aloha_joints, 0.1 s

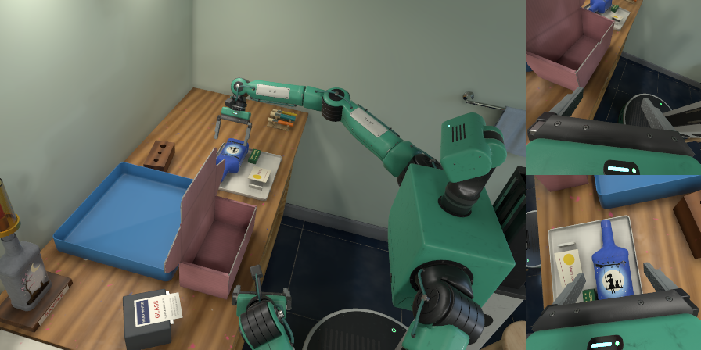R joints 103 44 -118 42 -41 86 -96, 741 -469 124, 2 47 -88, 100 -3 1, 110. L joints 28 51 -12 123 -78 82 -30, 479 207 143, 9 -79 -60, -98 -16 7, 110. Torso joints 485. Base. Camera 452 813 995, 9 -78 -62, -97 -20 11
[0.486, 0.885, -0.214, 2.140, -1.358, 1.430, -0.527, 1.00, 1.791, 0.761, -2.067, 0.725, -0.718, 1.497, -1.678, 1.00, 0.485, 0.000, 0.000, 0.000]

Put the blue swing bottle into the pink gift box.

[0.486, 0.884, -0.214, 2.140, -1.358, 1.431, -0.527, 1.00, 1.773, 0.781, -2.065, 0.762, -0.724, 1.461, -1.670, 1.00, 0.485, 0.000, 0.000, -0.001]
